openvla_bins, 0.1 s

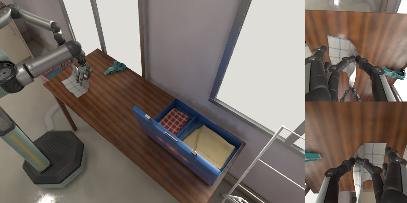R -514 -189 1795, 0 60 80, -69 58 -44, 0, tips 0 -11 145, 23 78 145, 0 5 147, -23 78 145. L -673 -330 1873, 9 65 75, 68 -59 43, 0, tips 0 7 146, 23 -78 145, 0 -8 148, -23 -78 145. Base. Camera 1452, 0 -60 -80

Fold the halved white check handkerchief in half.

131 127 133 128 128 128 0 128 128 128 128 128 128 128 128 128 128 128 128 131 127 133 128 128 128 0 128 128 128 128 128 128 128 128 128 128 128 128 128 128 128
